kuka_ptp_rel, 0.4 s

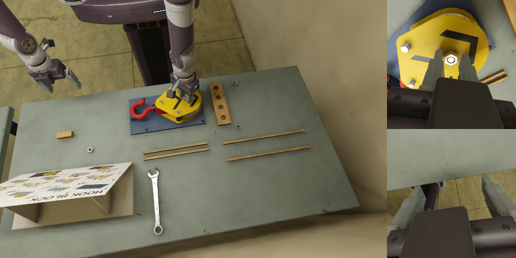R joints 33 14 56 105 0 4 -34, 274 -330 145, 0 0 -100, 0 -100 0, 94. L joints -13 41 32 106 50 0 94, 364 120 102, 2 -1 -100, 75 66 1, 29. Torso joints 889. Base. Camera 812 81 816, -39 6 -92, 16 99 0

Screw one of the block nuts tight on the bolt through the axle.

L: PTP_REL {A1 0.16, A2 0.64, A3 -1.03, A4 0.51, A5 1.92, A6 0.33, A7 1.72}
